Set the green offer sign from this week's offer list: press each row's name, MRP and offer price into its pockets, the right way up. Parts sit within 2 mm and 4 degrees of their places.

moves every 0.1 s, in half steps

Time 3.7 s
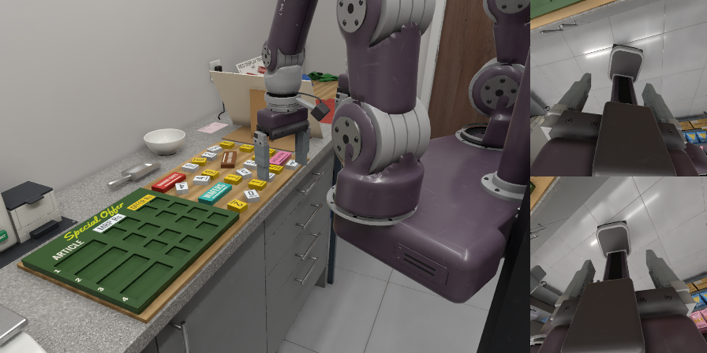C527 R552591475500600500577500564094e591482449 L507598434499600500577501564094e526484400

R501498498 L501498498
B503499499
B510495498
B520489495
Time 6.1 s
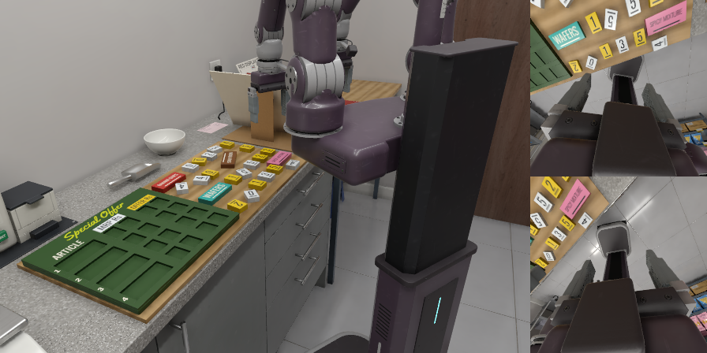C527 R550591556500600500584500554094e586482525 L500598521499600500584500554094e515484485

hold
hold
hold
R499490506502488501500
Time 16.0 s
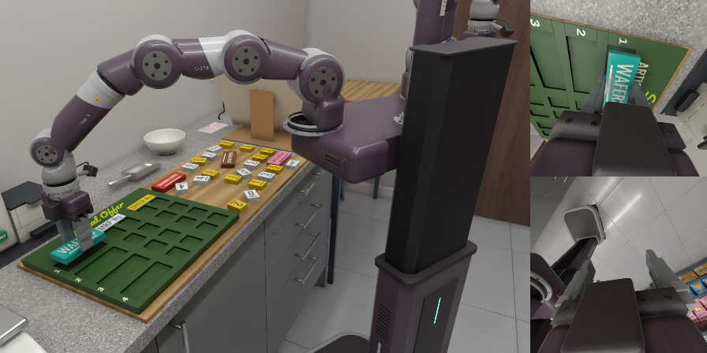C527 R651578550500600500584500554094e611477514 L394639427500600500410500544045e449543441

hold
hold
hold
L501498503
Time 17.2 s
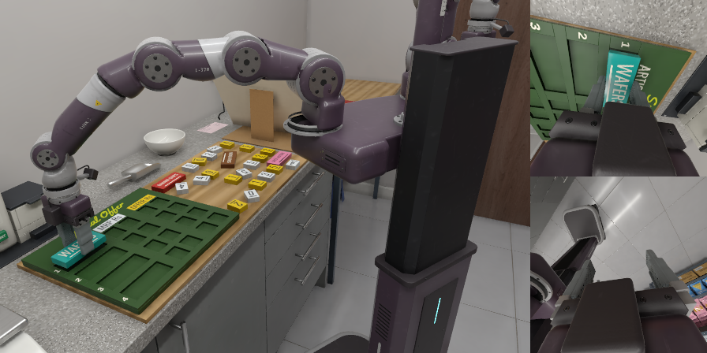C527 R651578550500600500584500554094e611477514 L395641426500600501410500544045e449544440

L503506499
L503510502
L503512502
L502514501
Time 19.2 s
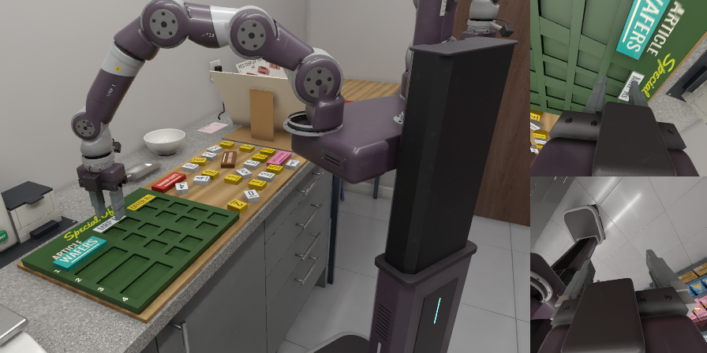C527 R651578550500600500584500554094e611477514 L407634451499600500402499522041e453527453

L557496610501472498500
L557498610501472498500
L557498610501472498500
L557498610501472498500
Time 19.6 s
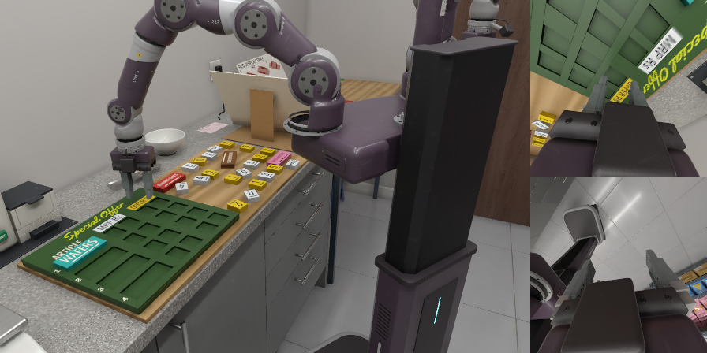C527 R651578550500600500584500554094e611477514 L417634475500600500400500502041e457521468

L557500610501472498500
L556502612501472498500
L556506609501472498500
L550514599502474501500
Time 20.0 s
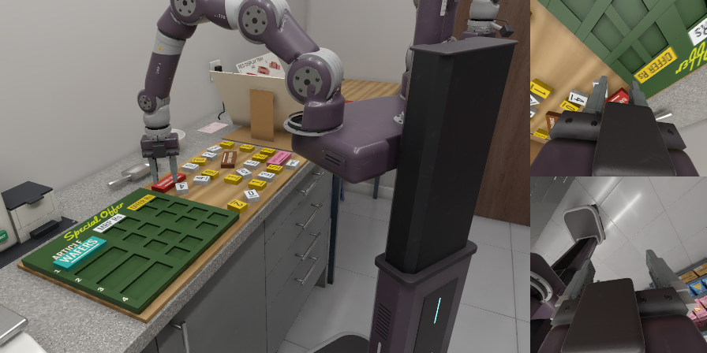C527 R651578550500600500584500554094e611477514 L428635498500600499402500482041e462519483

L543520586502476501500
L533524564503482499500
L522524542503490499500
L512516520
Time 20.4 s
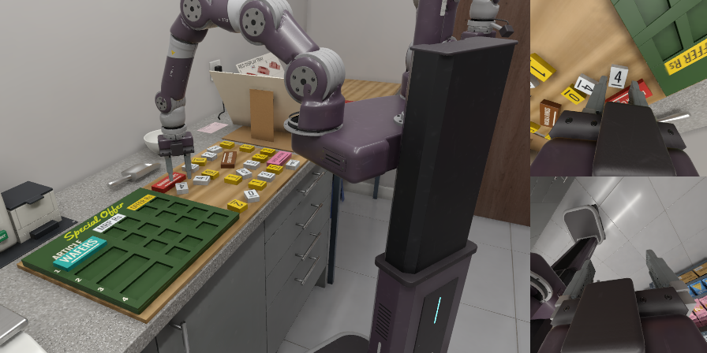C527 R651578550500600500584500554094e611477514 L434640510500600500404500471041e465523493

L503506506500498500500
hold
L501498498
L501500498
L499514497
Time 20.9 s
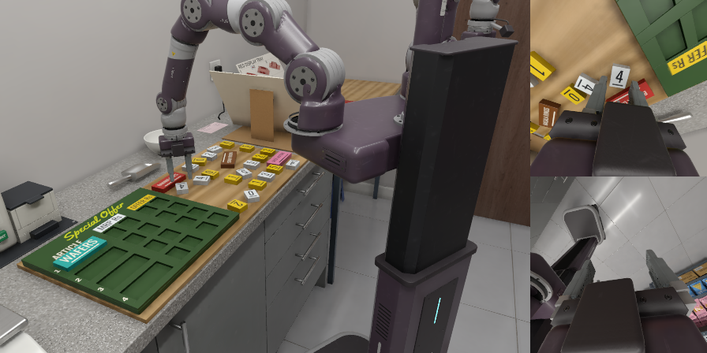C527 R651578550500600500584500554094e611477514 L434640510500600500404500471041e465524494

L500530496502502501500
L500536496
L501530498
L500514500500500500500
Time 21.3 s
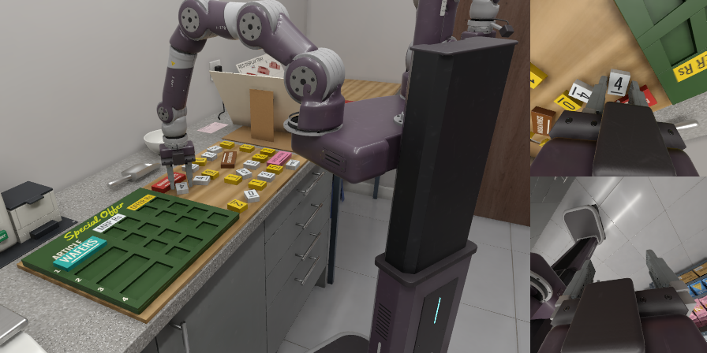C527 R651578550500600500584500554094e611477514 L434647510500600500404500471041e463529494

L501504498500500500460
L501498498
hold
hold
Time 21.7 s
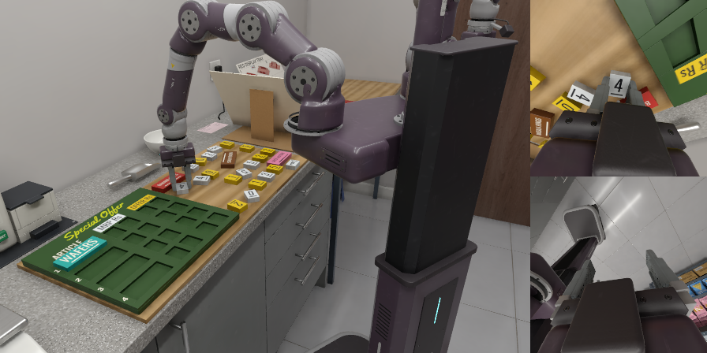C527 R651578550500600500584500554094e611477514 L434648510500600500404500471033e463530494

L501494498
L500474500
L499452497500502500500
L495440488500512500500
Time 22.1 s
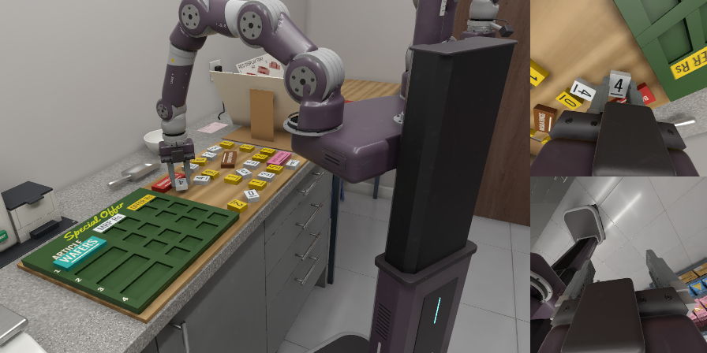C527 R651578550500600500584500554094e611477514 L433643510499600500404500472033e464526494

L490444474500526500500
L480458454500548500500
L471474438498566499500
L465486428498578499500
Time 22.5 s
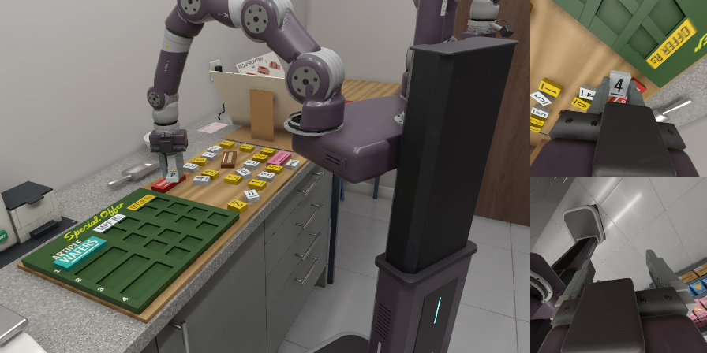C527 R651578550500600500584500554094e611477514 L430634501499600501400499504033e464519486

L462492421500584500500
L463496419500586500500
L463498419499586502500
L463498419499588502500
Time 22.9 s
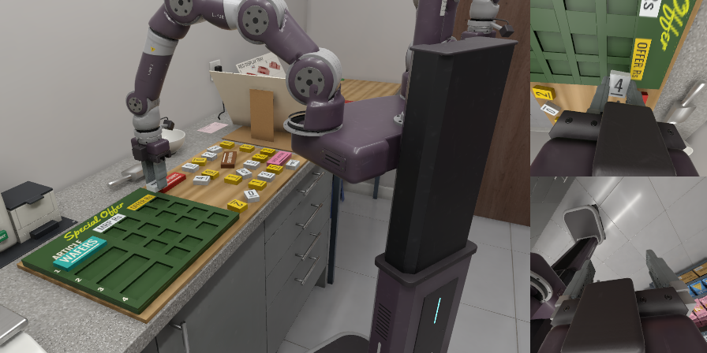C527 R651578550500600500584500554094e611477514 L422633485500600501421500561033e460519476

L463498419499588502500
L460498420499588502500
L460500420499588502500
L463504419500588500500
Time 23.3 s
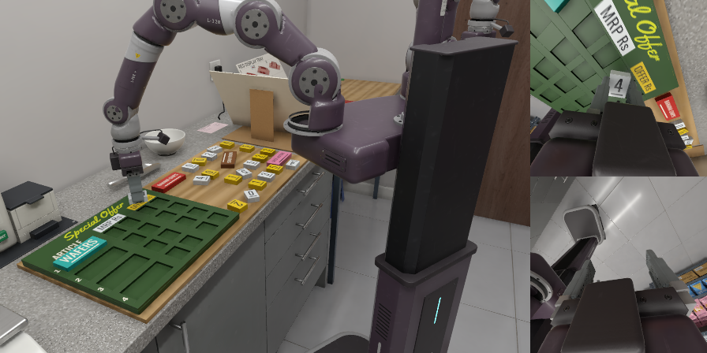C527 R651578550500600500584500554094e611477514 L414633468500600501473500596033e456521465

L463506422499586502500
L465512428501580503500
L471518438499568502500
L480522454499550502500
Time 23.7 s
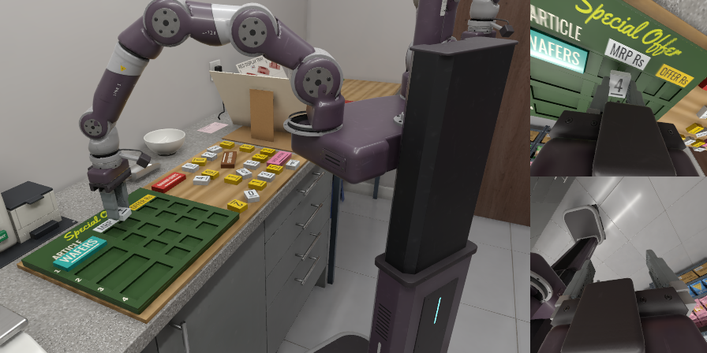C527 R651578550500600500584500554094e611477514 L407636452501600501529499596033e453527455

L486522472499534502500
L493514487499518502500
hold
hold
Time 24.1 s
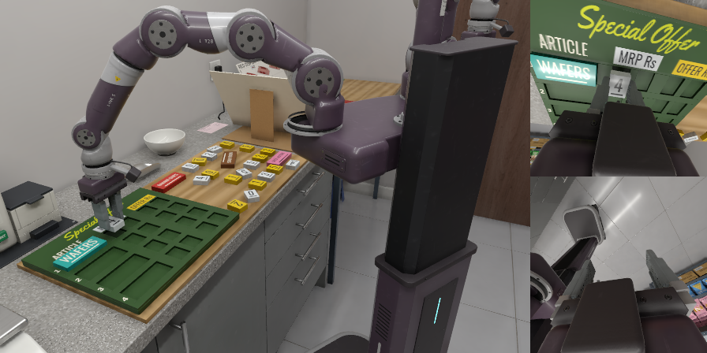C527 R651578550500600500584500554094e611477514 L405639448500600500544500590033e452531453

hold
hold
hold
L503510502
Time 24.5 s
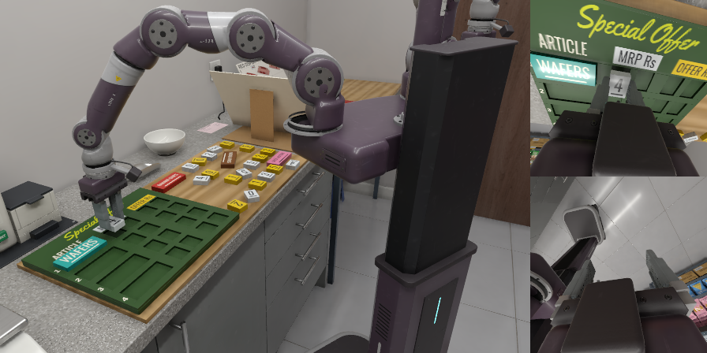C527 R651578550500600500584500554094e611477514 L405639448500600500544500590033e452531453

L503520502
L503522502
L502516501
L502514501
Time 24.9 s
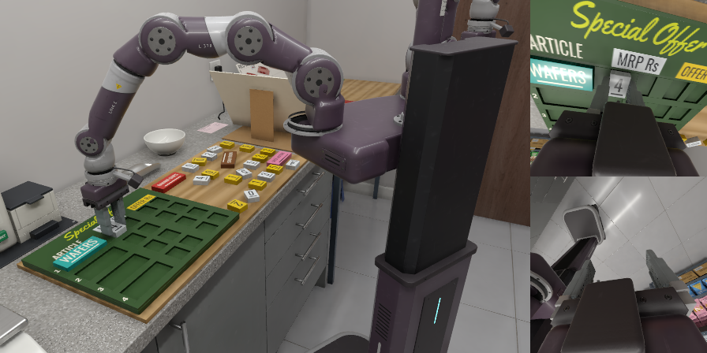C527 R651578550500600500584500554094e611477514 L405644448500600500544500590033e451534453

L502512501
hold
hold
hold
hold
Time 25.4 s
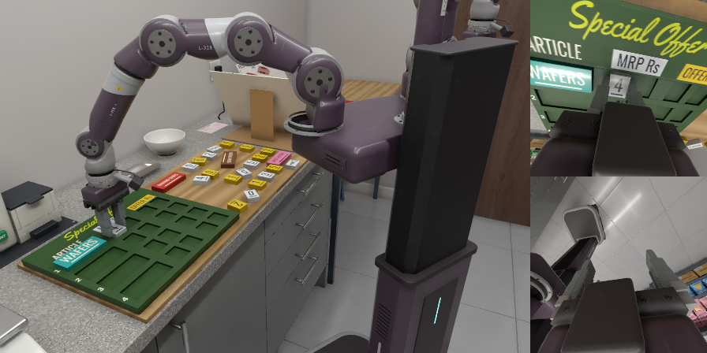C527 R651578550500600500584500554094e611477514 L405644448500600500544500590033e450535453

L503504499500500500515
L503504499500500500507
hold
hold
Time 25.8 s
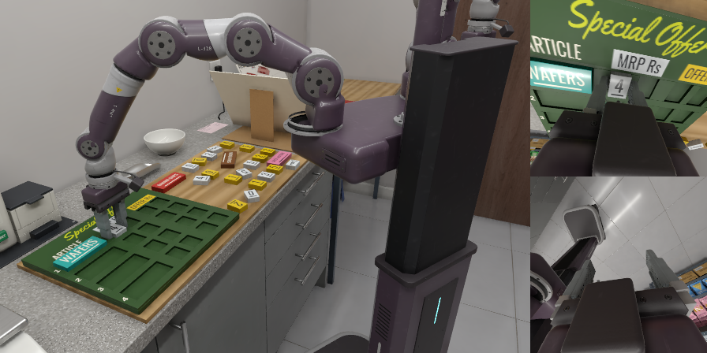C527 R651578550500600500584500554094e611477514 L406645448500600500544500590040e450536453

L502484501
L502458501
L503446511500496500500
L509454528500486500500
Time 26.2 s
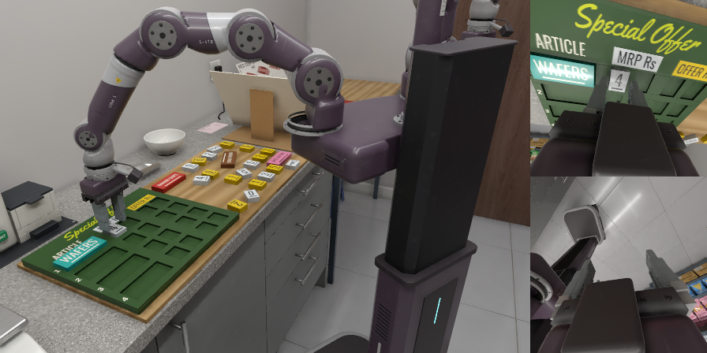C527 R651578550500600500584500554094e611477514 L406639449500600500543500590040e452530454

L520468555500474500513
L529480583501460498500
L534488606501450498500
L540492621501442498500
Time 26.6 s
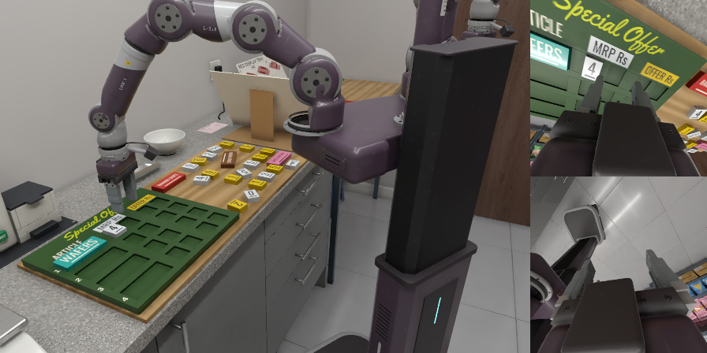C527 R651578550500600500584500554094e611477514 L410634465500600500517500598053e455524463

L541494626500440500500
L545498628501438498500
L545498628501438498500
L544498626501438498500
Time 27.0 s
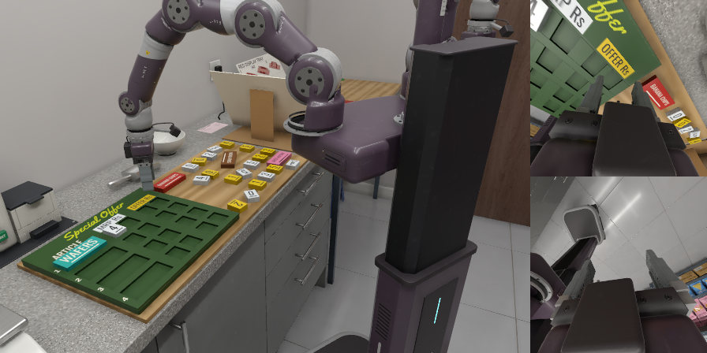C527 R651578550500600500584500554094e611477514 L418634492500600499473500596053e459522480

L541498626501440498500
L543500627503440499500
L542502629503438499500
L542504629500438500500
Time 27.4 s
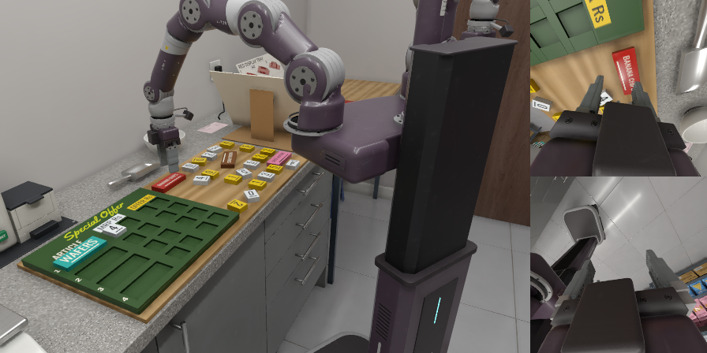C527 R651578550500600500584500554094e611477514 L426634519500600500434500575053e465525496

L540510621500442500500
L538518608503448499500
L530522586503458499500
L521524560502470501500
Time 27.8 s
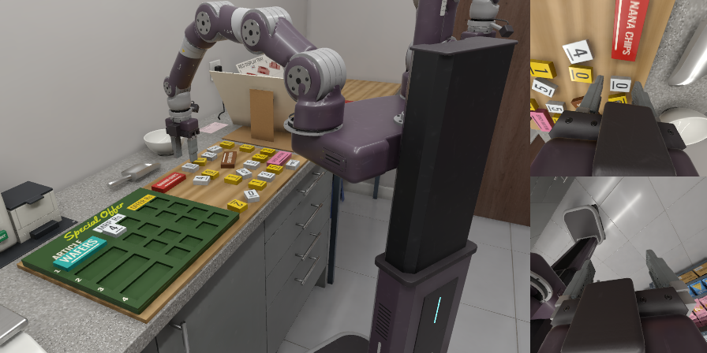C527 R651578550500600500584500554094e611477514 L432637542500600499411501546053e470533509

L513520535502484501500
L504510514503494499500
L501502503503498499500
hold
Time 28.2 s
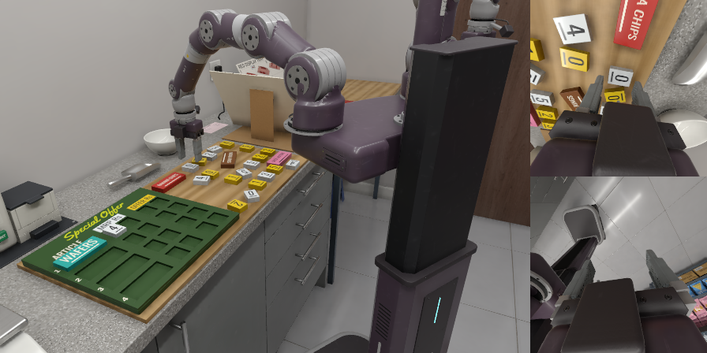C527 R651578550500600500584500554094e611477514 L434640546500600500408500539053e471537512

hold
hold
hold
L500498496
hold
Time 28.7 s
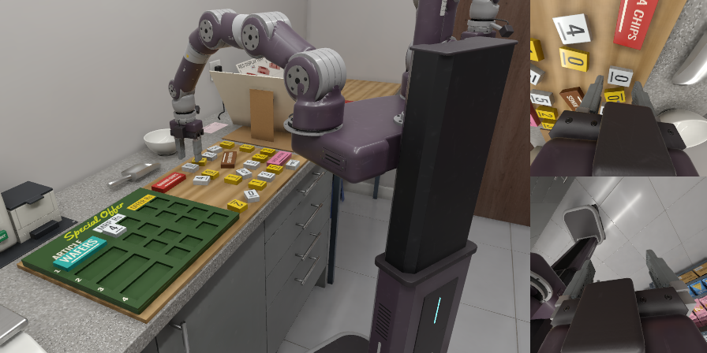C527 R651578550500600500584500554094e611477514 L434640546500600500408500539053e471536511

hold
hold
L498514499
L497530498
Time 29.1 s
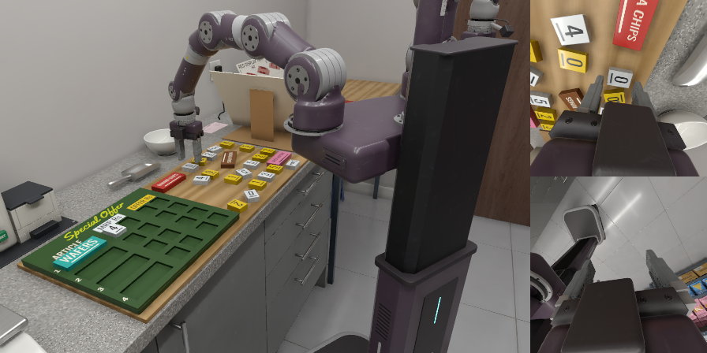C527 R651578550500600500584500554094e611477514 L433642546500600500408500539053e471537511

L497536498
L499530497
L501516498
L501504498502500501460
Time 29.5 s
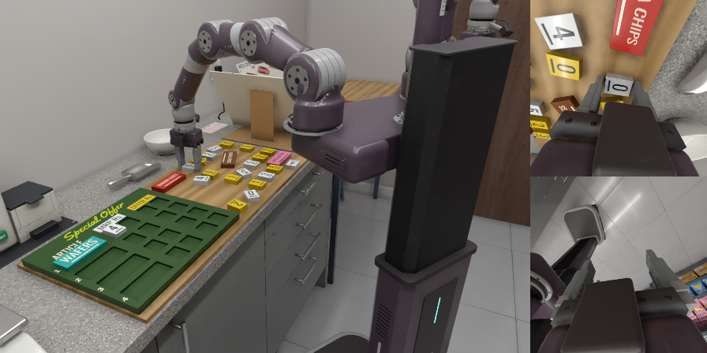C527 R651578550500600500584500554094e611477514 L433647546500600500408500539053e470543512

L501498498500500500460
L502498497500500500460
L501498498500500500490
L501494498500500500490
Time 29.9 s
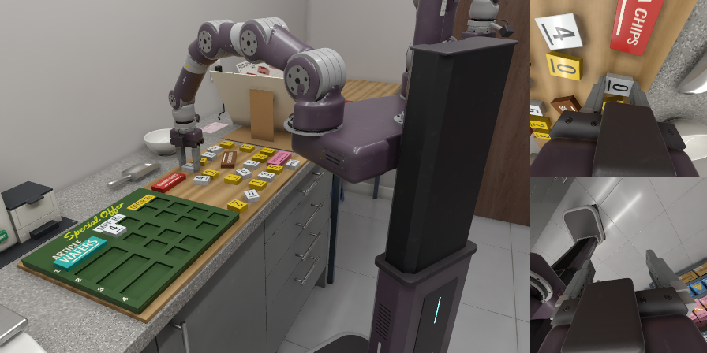C527 R651578550500600500584500554094e611477514 L433647546500600500408500539045e470543512

L501474498500500500490
L500452496
L495440481
L489444459500502500500
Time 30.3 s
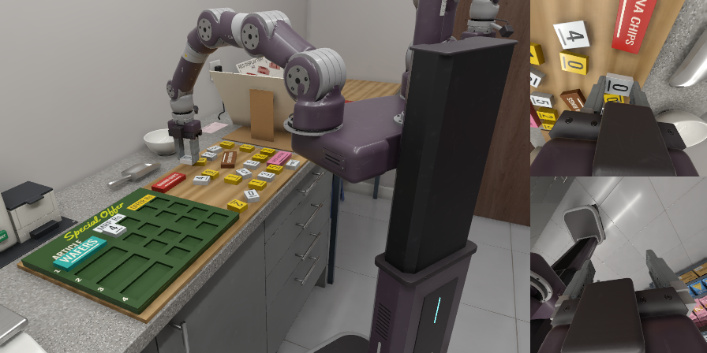C527 R651578550500600500584500554094e611477514 L432638544500600501408500539045e471536510

L479458426
L472474399
Re500502500 L466486380e467458440
L465492370498502499500
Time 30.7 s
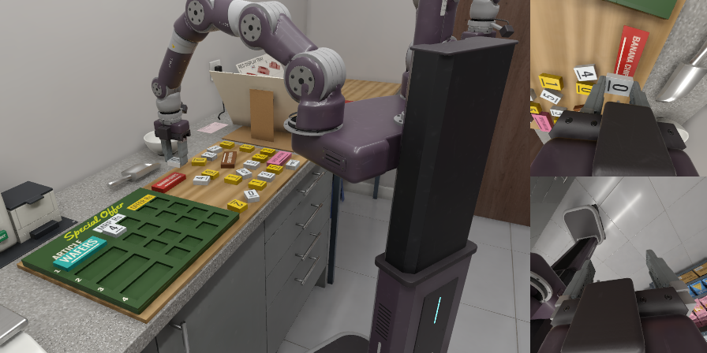C527 R651578550500600500584500554094e611478514 L427633523500600501408500540045e466525500

L462496367
L462496367499502502500
L462498367499502502500
L462498367497502501500
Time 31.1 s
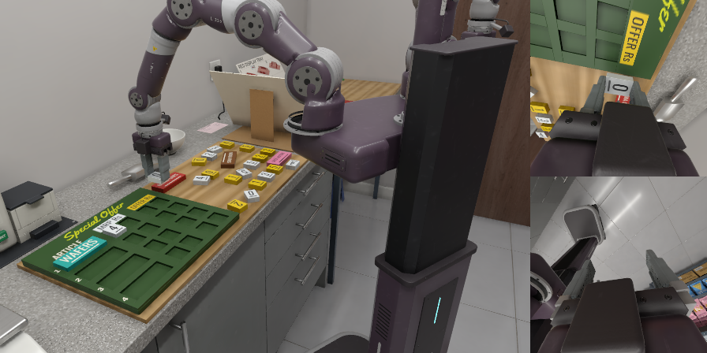C527 R651578550500600500584500554094e611478514 L420633495500600501409499542045e460521484

L462502367497502501500
L463506369
L466514380500502500500
L472520395
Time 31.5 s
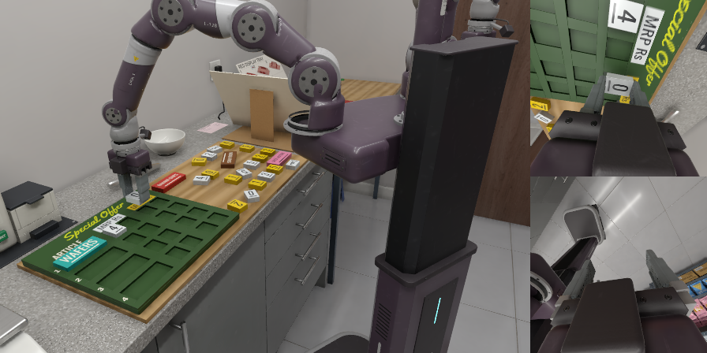C527 R651578550500600500584500554094e611478514 L413635469501600501410500543045e455522467

L481522423497502501500
L487522449
L493514475
hold
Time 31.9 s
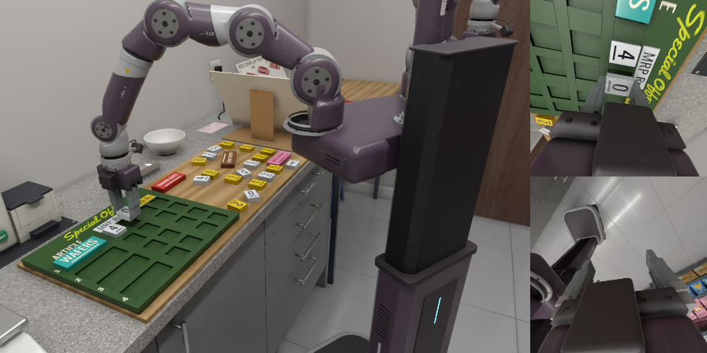C527 R651578550500600500584500554094e611478514 L411639459500600500410500544045e453527460

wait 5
L502498501
hold
hold
hold
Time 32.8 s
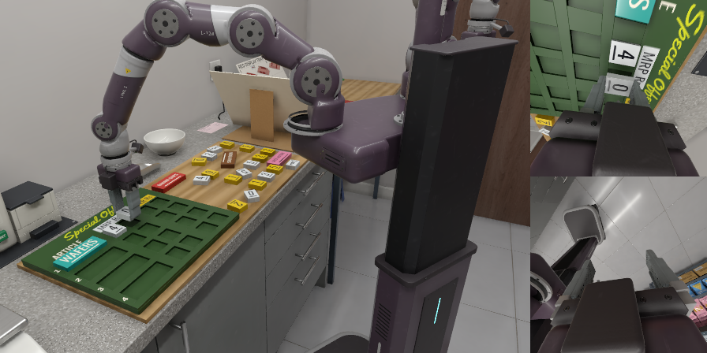C527 R651578550500600500584500554094e611478514 L411639460500600500410500544045e453527460

L502508501
L502520501
L502522501
L503518499
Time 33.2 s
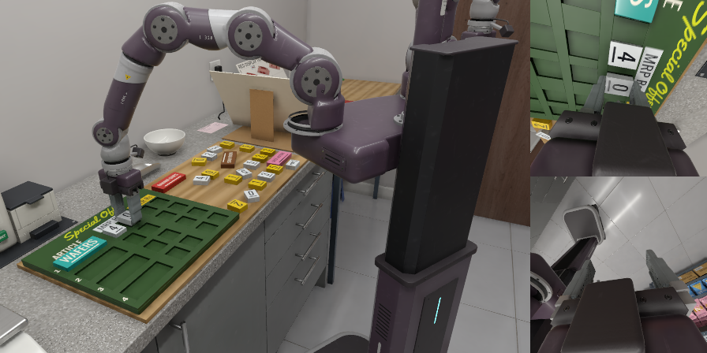C527 R651578550500600500584500554094e611478514 L411643460500600500410500544045e452530460

L503514499
L503512499
L502508501
hold
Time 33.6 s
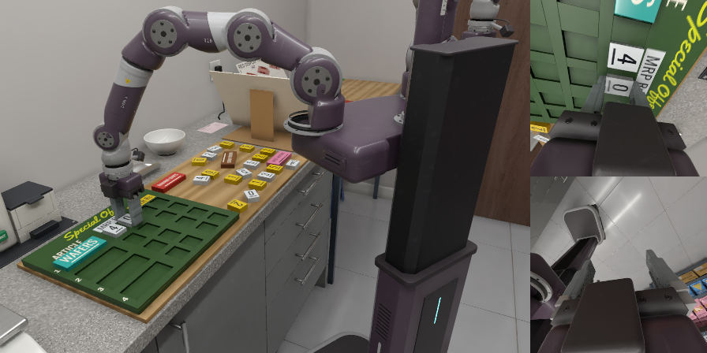C527 R651578550500600500584500554094e611478514 L411645460500600500410500544045e451532460

hold
hold
L503502499500500500514
L503502499500500500507
L502502501
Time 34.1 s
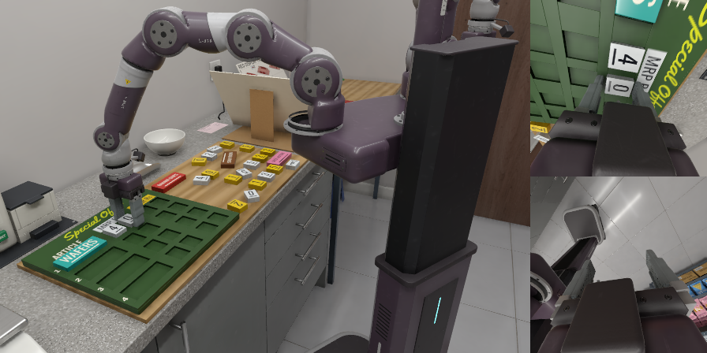C527 R651578550500600500584500554094e611478514 L411645460501600500410501544052e451532460

hold
L502494501
L503472499
L503450502
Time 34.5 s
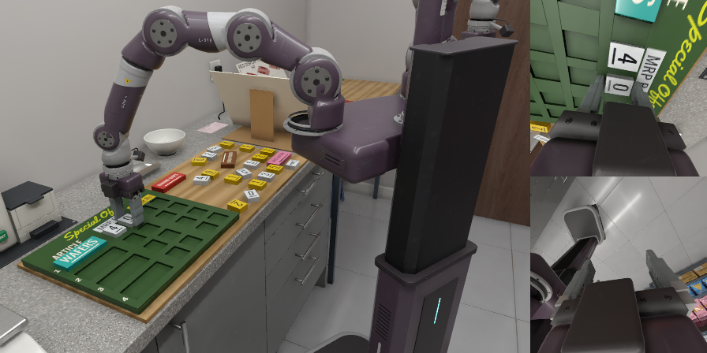C527 R651578550500600500584500554094e611478514 L411643460500600500410500544052e452530460

L513448514502506501500
L528462532500514500489
L548474557500526500500
L565484580500536500500
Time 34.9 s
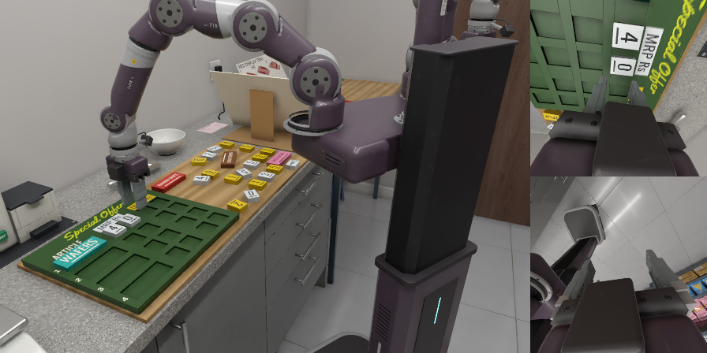C527 R651578550500600500584500554094e611478514 L416635466500600500415500553041e456521464

L577490596500542500500
L585494603500544500500
L587496606501546498500
L590498605501548498500
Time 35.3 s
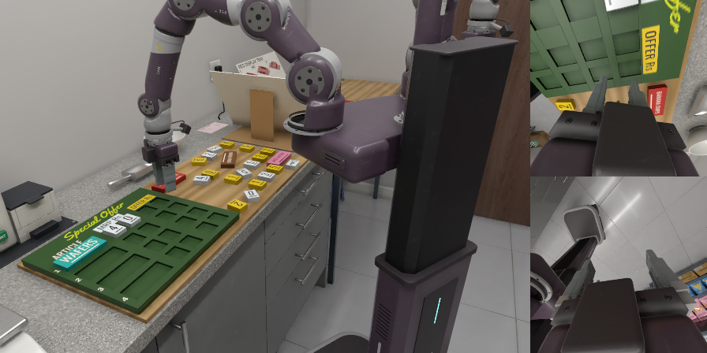C527 R651578550500600500584500554094e611478514 L432634488499600500435500576041e463515479

L587498606501548498500
L587500606501546498500
L587500606501546498500
L587498606501548498500
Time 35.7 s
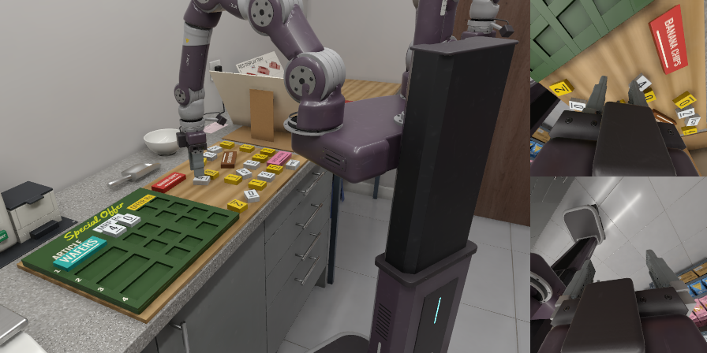C527 R651578550500600500584500554094e611478514 L449634510499600499464500593041e474514495

L588498604501548498500
L588500604503546499500
L587500606504546497500
L587500606502546497500
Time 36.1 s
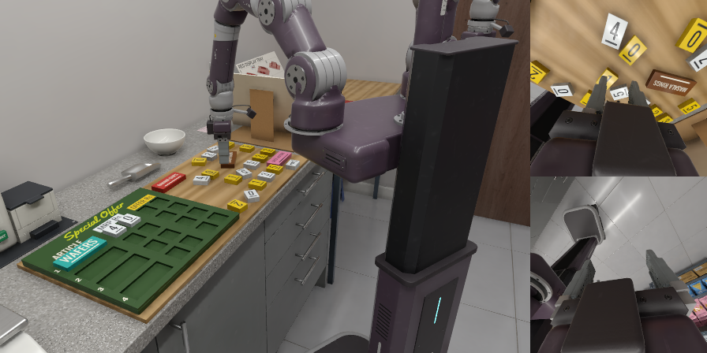C527 R651578550500600500584500554094e611478514 L467634533499600500498500600041e486515510

L587502606501548498500
L584508604501546498500
L579514597504542497500
L569520582504536497500
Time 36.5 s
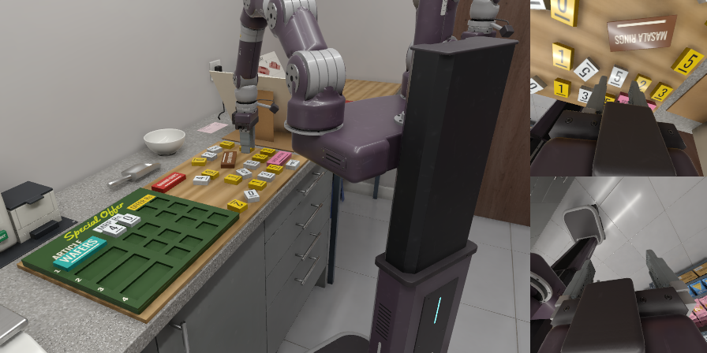C527 R651578550500600500584500554094e611478514 L483635555499600499530501596041e499520521

L551524561503528499500
L533524539501518498500
L514514519501510498500
L503504506
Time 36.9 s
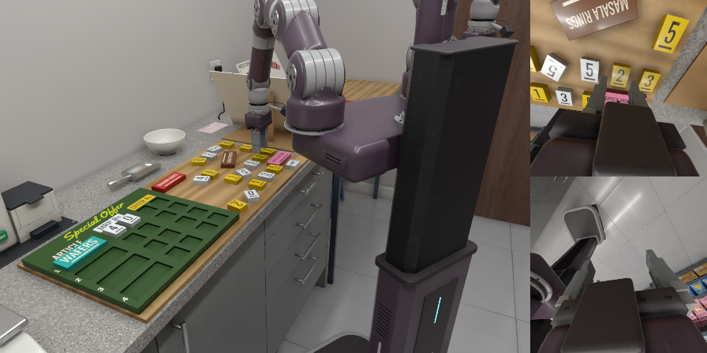C527 R651579550500600500584500554094e611478514 L491640565500600499543501590041e504527527

L500500500503500499500
hold
hold
hold
L499498497
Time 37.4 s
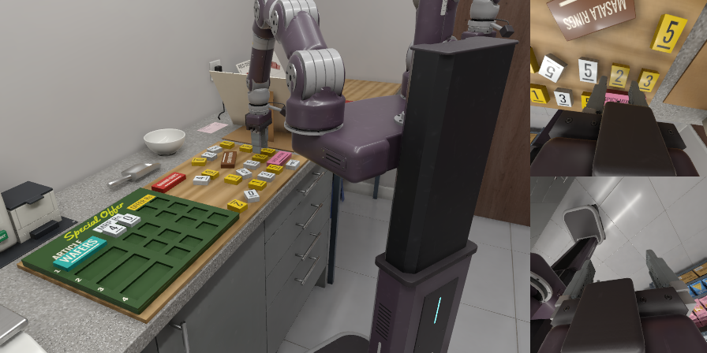C527 R651579550500600500584500554094e611478514 L491640565500600500543500590041e504527527

L498498495
L497498494
hold
hold
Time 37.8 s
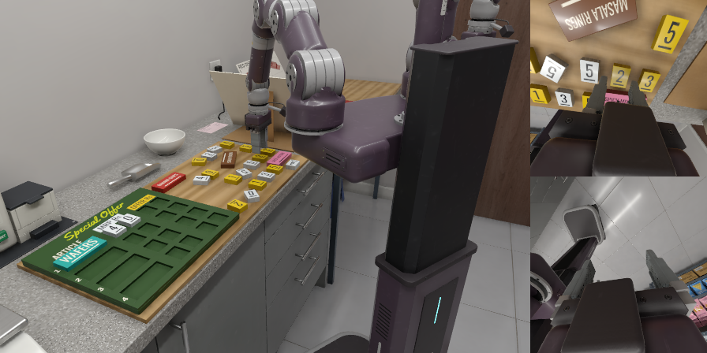C527 R651578550500600500584500554094e611478514 L490640565500600500543500590041e504526527

hold
L499516502
L498532503
L497536501
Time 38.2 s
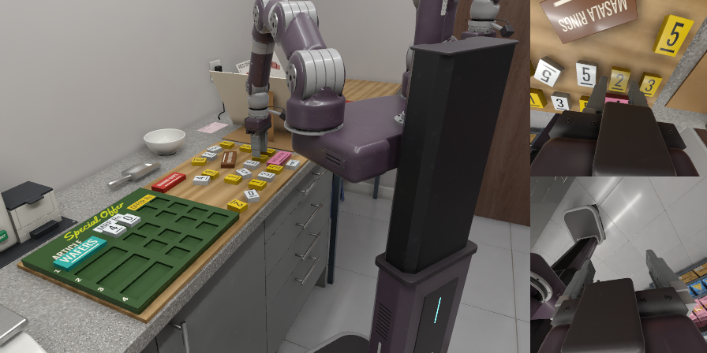C527 R651578550500600500584500554094e611478514 L490644565500600500543500590041e503530528

L498528499
L499516497
L499506497502502501460
hold
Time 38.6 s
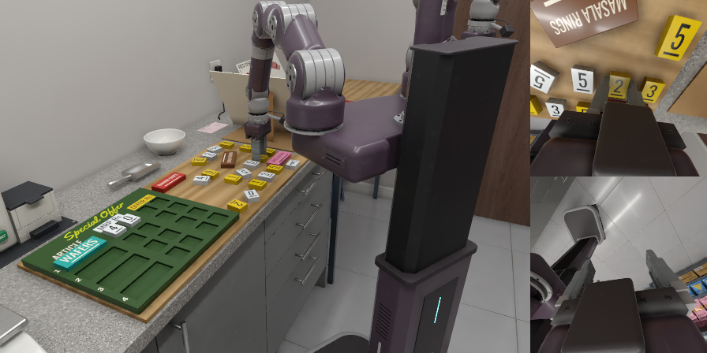C527 R651578550500600500584500554094e611478514 L490648565500600500544500590033e503533529

L500498496500500500500
hold
L501494498
L501474498
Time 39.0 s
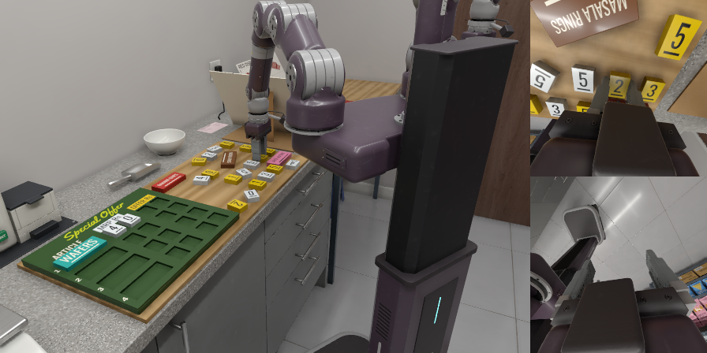C527 R651579550500600500584500554094e611478514 L490647565500600500544500590033e503533529

L497452496
L486442483
L473444466
L452458443
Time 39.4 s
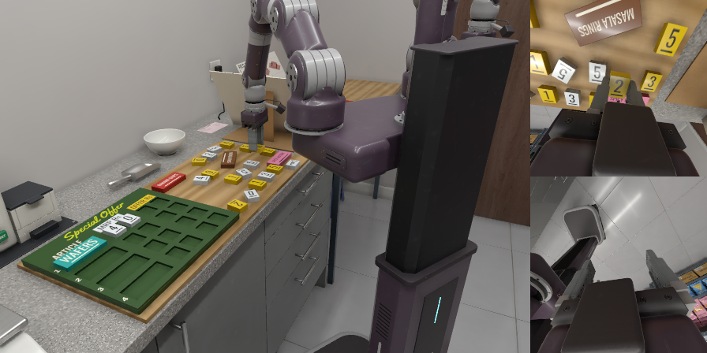C527 R652579550500600500584500554094e611478514 L487636561500600501544499590033e502523524

L435474420
L421486403
L415490397
L412494396
